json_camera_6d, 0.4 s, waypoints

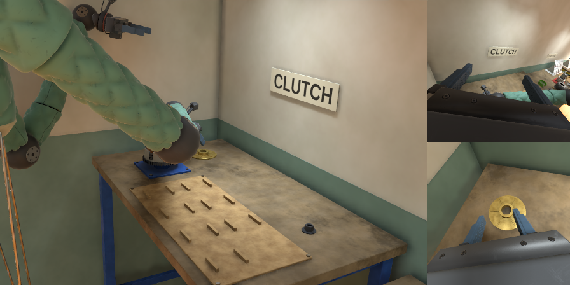R -74 -7 1717, 32 45 83, 88 18 -44, 60. L -238 -381 1517, 97 22 1, -6 29 -96, 110. Camera 1416, 4 -95 -31
{"right": {"position": [-0.074, -0.007, 1.717], "rotation": [0.348, -0.874, 0.340, 0.882, 0.182, -0.435], "gripper": 0.060}, "left": {"position": [-0.238, -0.381, 1.517], "rotation": [0.218, -0.931, -0.294, -0.056, 0.289, -0.956], "gripper": 0.110}}

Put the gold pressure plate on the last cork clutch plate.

{"right": {"position": [-0.044, -0.002, 1.737], "rotation": [0.318, -0.878, 0.357, 0.903, 0.166, -0.397], "gripper": 0.060}, "left": {"position": [-0.238, -0.381, 1.517], "rotation": [0.217, -0.931, -0.294, -0.056, 0.289, -0.956], "gripper": 0.110}}
